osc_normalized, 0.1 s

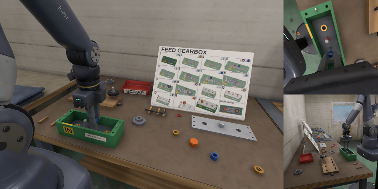R 321 -11 78, 0 0 -100, 100 1 0, 18. Base. Camera -19 -273 394, 85 24 -48, 28 -96 2

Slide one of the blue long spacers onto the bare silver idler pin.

[0.001, 0.001, -0.026, 0.000, 0.000, 0.000, 1.00, 0.000, 0.000, 0.000]
